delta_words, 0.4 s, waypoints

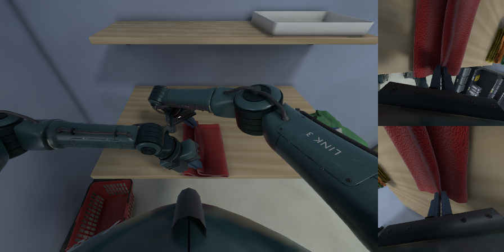R 20 439 451, 55 80 23, -82 57 0, 4. L 28 437 253, 57 81 13, 82 -58 -1, 4. Base. Head 0 45. Camera 1260, 0 71 71, 100 0 0

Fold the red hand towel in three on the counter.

R left 1 down 3 tipright 1 close 4 L left 1 down 2 tipaway 0 close 4 B500500500
